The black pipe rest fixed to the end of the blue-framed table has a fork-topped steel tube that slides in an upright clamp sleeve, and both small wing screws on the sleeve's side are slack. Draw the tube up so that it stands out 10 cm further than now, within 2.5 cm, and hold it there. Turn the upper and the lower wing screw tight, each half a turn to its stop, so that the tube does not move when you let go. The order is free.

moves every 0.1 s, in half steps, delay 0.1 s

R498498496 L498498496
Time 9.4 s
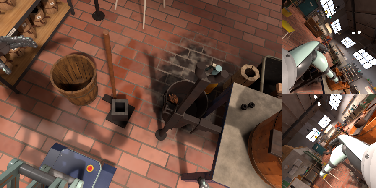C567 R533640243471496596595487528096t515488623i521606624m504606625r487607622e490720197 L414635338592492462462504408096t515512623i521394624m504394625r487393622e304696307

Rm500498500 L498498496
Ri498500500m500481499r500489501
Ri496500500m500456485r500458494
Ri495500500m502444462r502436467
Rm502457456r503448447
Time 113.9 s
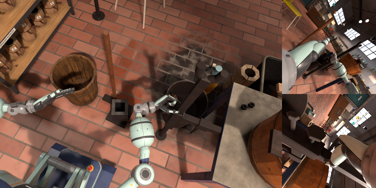C567 R565749339593497462538500593017t517525624i517572625m506543569r490541561e515745251 L421729328588500453453498412028t555396575i526360601m505346602r482355597e287724315

R499480498
R499478498i502465486m500500497r500501497
R499478498
hold
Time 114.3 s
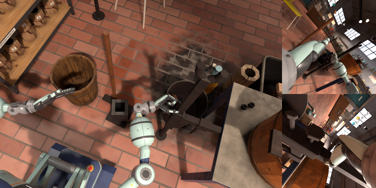C567 R565748339593497462538501593017t520525624i519571625m506543566r490541558e515744251 L422729328588500453453498412028t555396575i526360601m505346602r482355597e287723315

R498478496m500501498r500501498
hold
hold
R498488496t498519495i500481495
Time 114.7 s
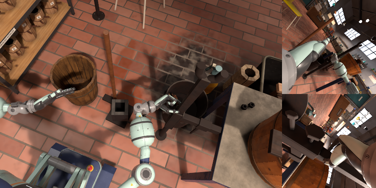C567 R565748339593497462538501593018t520525624i518571625m506544563r490542556e516744251 L422729328588500453453498412028t555396575i526360601m505346602r482355597e287723315

R498496496t499500500i500499500m500499501r500499501
Rt500499500i500501500
hold
Rt500500499i501500500
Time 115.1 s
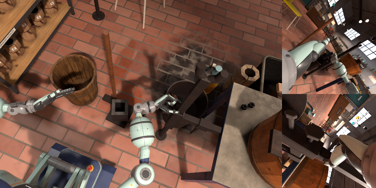C567 R565748339593496462538499593020t520523624i518574625m506543564r490541557e515744251 L421729328588500453453498412028t555396575i526360601m505346602r482355597e287723315

R499502498t499499500i501500500
Rt499495500i500504500m500500501r500500501
R495500498t497488500i498510500m500500505r500499504
R484500503t496486500i497513500m500500506r500499506
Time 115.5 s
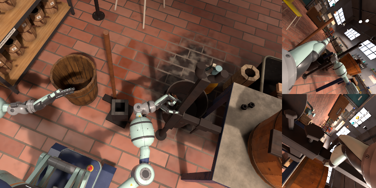C567 R565748339593496462538500593024t520520624i519576625m506543565r490541557e515744251 L421729328588500453453498412028t555396575i526360601m505346602r482355597e287724315

R472500510t496488500i497511500m500500506r500499506
R455502517t498494500m500500505r500500505e473506533
R447508518t499498500i499501500m500500504e470502541
R443516520i499499500r500500502e465510541
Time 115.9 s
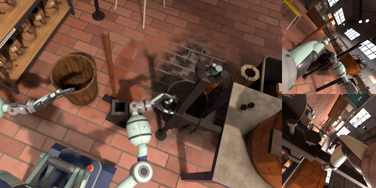C567 R558749342593496463537500593044t516507624i515588626m506543572r490540564e513745254 L421729328588500453453498412028t555396575i526360601m505346602r482355597e287723315

R450526519i500498500
R461540515502500499500r500500501
R471548508i500499500
R485552500
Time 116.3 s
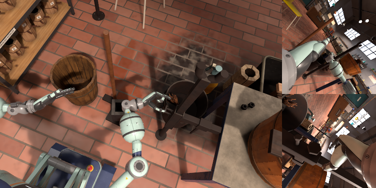C567 R549756346593496463537499593043t515507624i515587626m506543574r490540566e509747259 L421729328588500453453498412028t555396575i526360601m505346602r482355597e287723315

R495550498
R504544494
R506536493
R509520492
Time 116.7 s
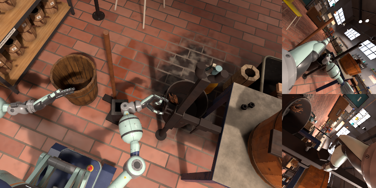C567 R548766346593497462538499593043t515507624i515586626m506543574r490540566e506753260 L421729328588500453453498412028t555396575i526360601m505346602r482355597e287723315

R512506493
R510498493503500501500
hold
R498496496
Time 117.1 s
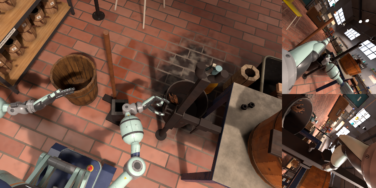C567 R550768345593497462538498593043t515507624i515586626m506543574r490540566e506754259 L421729328588500453453498412028t555396575i526360601m505346602r482355597e287723315

hold
Rt500502500i500499500
Rt500505500i500496500
hold
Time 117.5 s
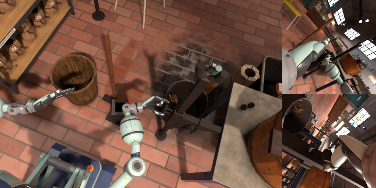C567 R550768345593497463537498593042t515508624i515586626m506543574r490540566e506754259 L421729328588500453453498412028t555396575i526360601m505346602r482355597e287723315

Rt500505500i500495500
Rt499504500i500495500
Rt499504500i500495500
Rt500503500i500495500
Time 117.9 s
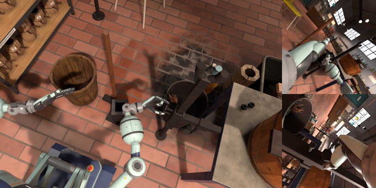C567 R550768345593497462537498593033t515514624i515580626m506543574r490540566e506754259 L421729328588500453453498412028t555396575i526360601m505346602r482355597e287723315

Rt500503500i500495500
Rt500503500i500495500
Rt500504500i500500499
Rt500504500i500500499
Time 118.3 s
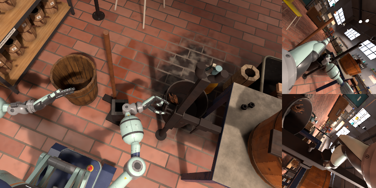C567 R550768345593497463537498593028t515517624i515576626m506543574r490540566e506754259 L421729328588500453453498412028t555396575i526360601m505346602r482355597e287723315

Rt500499500i500498500
Rt501510498i502486498m500500499r500500499
Rt502522495i503474494m500500497r500500497
R498498496497500499500t503531491i504468490
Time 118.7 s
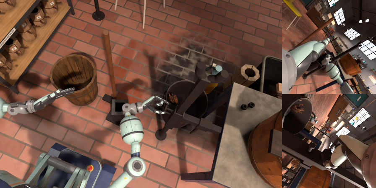C567 R550768345593497463537498593025t515519624i515576625m506543573r490540566e506754259 L421729328588500453453498412028t555396575i526360601m505346602r482355597e287723315

R498500496486500502500m500500497r500500497
R498500496472500505500i505468490m500500497r500500497
R498500496466498506500m500500497
R498500496464498507500t501529491m500500497r500500497
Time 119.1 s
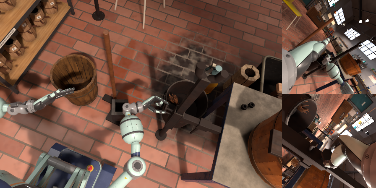C567 R550767345593494463537510592024t516520624i515575625m506543569r490540562e507753259 L421729328588500453453498412028t555396575i526360601m505346602r482355597e287723315

R498502496464498507500t501529492m500500497r500501497e490488513
R498502494464498507500
R498500494466496508500m500500497r500501497
R498500494465496509500
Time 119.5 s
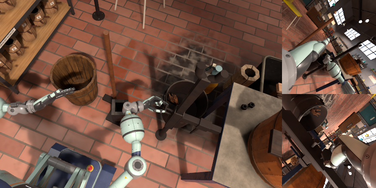C567 R550768345594488467535535587023t514521624i516575625m506543566r490541558e507750259 L421729328588500453453498412028t555396575i526360601m505346602r482355597e287723315

R498500494465496509500
R497500493464496507500t504528492m500501498r500501499
R497500493464496507500
R497500493466496508500
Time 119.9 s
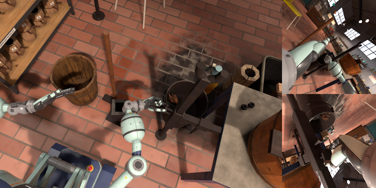C567 R551768345595484473531557576023t514521624i516576625m506544563r490542556e508748260 L421729328588500453453498412028t555396575i526360601m505346602r482355597e287723315

R495500493479498507500
hold
R496498495498500501500
hold
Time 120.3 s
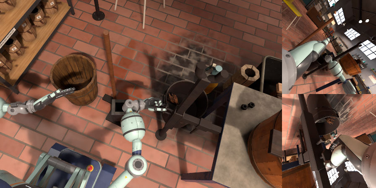C567 R551768345596484477528567569024t514521624i516576625m506544563r490543556e508747260 L421729328588500453453498412028t555396575i526360601m505346602r482355597e287723315

Rt504521495i502475494m500501500
Rt501507499i500491499m500501500
Rt500499500i500501500m500499500
Rm500499500
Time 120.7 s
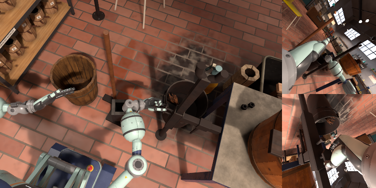C567 R550768345596484477528567569025t514521624i515577626m506545563r490543556e508747260 L421729328588500453453498412028t555396575i526360601m505346602r482355597e287723315

R498498494t500499500i501500500
Rt500499500i501500500
Rt500497500i501501500
Rt500492500i500506500m500500503r500499503
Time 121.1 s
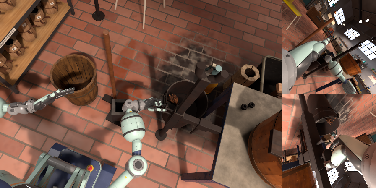C567 R550768345596484477528567569027t514519624i516579626m506544563r490543556e508747260 L421729328588500453453498412028t555396575i526360601m505346602r482355597e287723315

Rt500489500i499510499m500499506r500499505
Rt501490500i499510499m500499509r500499505
Ri499504500r500499506
Ri500499500m500501505r500499505
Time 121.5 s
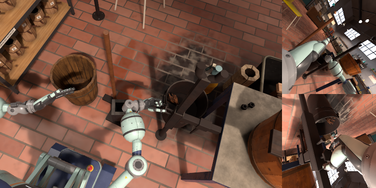C567 R550768345596484477528567569042t514509624i516589625m506543570r490541561e508747260 L421729328588500453453498412028t555396575i526360601m505346602r482355597e287723315

R496498500i499497500m500501503r500499504
R484498504i500498500
R473496507502500499500r500500501
R473482507510500498500
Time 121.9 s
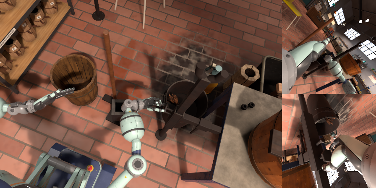C567 R548768346596484477528567569044t515507624i515587625m506544574r490540566e507747261 L421729328588500453453498412028t555396575i526360601m505346602r482355597e287723315

R481466506520502496500
R487450505528504495500
R491442504532504493500
R501440497534502494500e499484509
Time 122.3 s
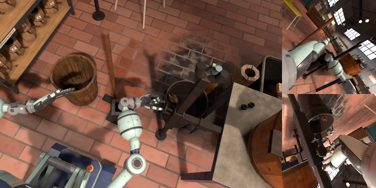C567 R545761347595486473530555578044t515507624i515587625m506544574r490540566e506746262 L421729328588500453453498412028t555396575i526360601m505346602r482355597e287723315

R518446490534502494500
R534456483534504494500
R546472480534504494500
R553482476534504492500
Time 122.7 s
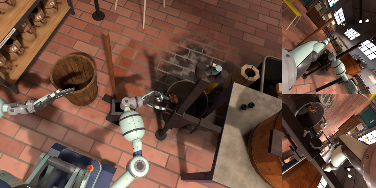C567 R549751345594490468534533588044t515507624i515587625m506544574r490540566e509743259 L421729328588500453453498412028t555396575i526360601m505346602r482355597e287724315

R554490475534504492500
R551494476532504493500
R545498479528502495500
R535498481522502495500
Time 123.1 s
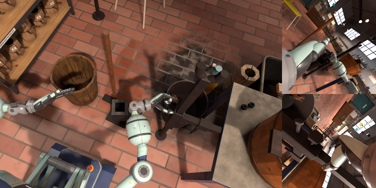C567 R560749341593494464537510592044t515507624i515587625m506544574r490540566e513744254 L421729328588500453453498412028t555396575i526360601m505346602r482355597e287723315

R526498485516502497500
R514498492510500498500
hold
hold
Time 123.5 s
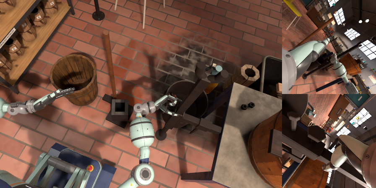C567 R565750339593497463537500593044t515507624i515587625m506544574r490540566e515745251 L421729328588500453453498412028t555396575i526360601m505346602r482355597e287723315

hold
Rt500504500i500496500
Rt500506500i500494500
hold
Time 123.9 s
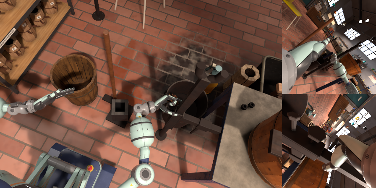C567 R565750339593496463537500593041t515508624i515585625m506544574r490540566e515745251 L421729328588500453453498412028t555396575i526360601m505346602r482355597e287723315

Rt500505500i500495500
Ri500495500
R498498496t500504500i500495500
Rt500503500i500495500
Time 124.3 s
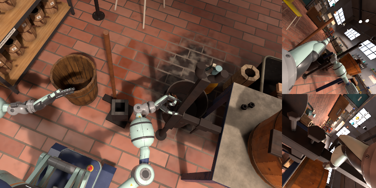C567 R565750339593496463537500593032t515514624i515578625m506544574r490540566e515745251 L421729328588500453453498412028t555396575i526360601m505346602r482355597e287723315

Rt500504500i500495500
Rt500504500i500495500
Rt500504500i500496500
Rt500504500i500501500
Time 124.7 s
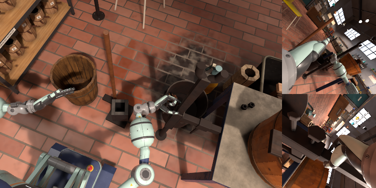C567 R565750339593496463537500593025t515518624i515573625m506544574r490540566e515745251 L421729328588500453453498412028t555396575i526360601m505346602r482355597e287723315

Rt500504500i500501500
Rt500504500
Rt500504500
hold
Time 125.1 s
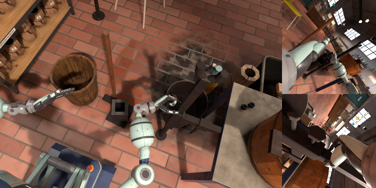C567 R565750339593496463537500593022t515522624i515574625m506544574r490540566e515745251 L421729328588500453453498412028t555396575i526360601m505346602r482355597e287723315

Rt500506499i500493499
Rt501520495i502479495m500500498r500500498
Rt503533488i504466488m500500497r500500497
R499494498t504535486i505465486m500500497
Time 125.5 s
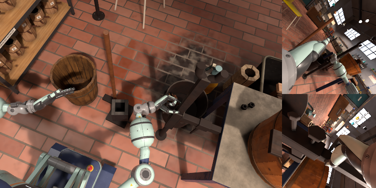C567 R565750339593496463537500593018t515524624i515572625m506544573r490540565e515745251 L421729328588500453453498412028t555396575i526360601m505346602r482355597e287723315

R499490498t505537485i507464486m500500497r500500497
R497484497m500500497r500500497
R499482498t502536485m500500497
R499476498m500500497r500500497
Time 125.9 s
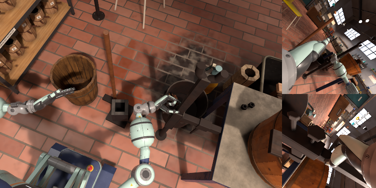C567 R565749339593497463537501593017t516525624i515571625m507544569r490540561e515745251 L422729328588500453453498412028t555396575i526360601m505346602r482355597e287724315

R497474497
R498474496t500537485m500500497r500501497
R498478496
Rt499537485m500500497r500501498
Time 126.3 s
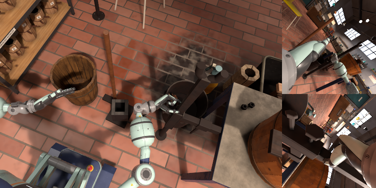C567 R565748339593497463537501593018t521524624i514570625m507544566r490541558e516744251 L422729328588500453453498412028t555396575i526360601m505346602r482355597e287723315

hold
hold
R498492496t498520494i503481495
R498500494t499500500i500500501m500500501r500500501
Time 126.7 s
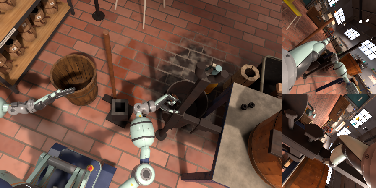C567 R565748339593497463537501593018t523524624i514570625m507544563r490542557e516744251 L422729328588500453453498412028t555396575i526360601m505346602r482355597e287723315

R498502494t499500500i500501500
Rt499499500
Ri500499499
Rt500499500i500500499
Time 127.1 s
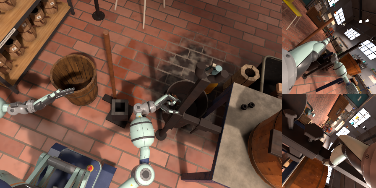C567 R565747339593496463537499593021t522523624i514573625m507544564r490542557e515745251 L421729328588500453453498412028t555396575i526360601m505346602r482355597e287723315

Rt500495500i500503500m500500501
R497500499498500501500t497490500i501508500m500500505r500499504
R484500504494500501500t495489500i501513501m500500506r500499506e484496524
R470500511488500503500t495489500i501513500m500500506
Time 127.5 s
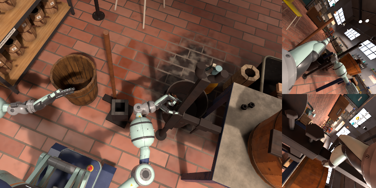C567 R565748339593496463537501593030t520516625i515579625m507544567r490541559e515745251 L421729328588500453453498412028t555396575i526360601m505346602r482355597e287724315

R452504516482498503500t496493500i500507500m500500505r500500505
R445508519478498505500i500501500
R445518519476498504500i500498500m500500503
R449526517476500504500
